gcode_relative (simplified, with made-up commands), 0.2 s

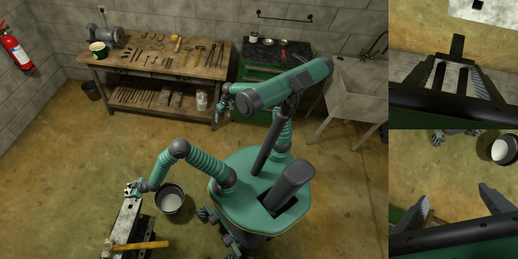R 446 -80 360, 0 0 -100, 0 100 0, 92. L 385 657 202, 51 49 -70, -69 72 0, 68. Base. Camera -257 605 1467, 52 -33 -79, -53 -85 1

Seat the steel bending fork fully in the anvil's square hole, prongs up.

T2 G91 G1 X-6.0 Y18.0 Z-42.2 A-0.3 B0.2 C1.2 S57.7
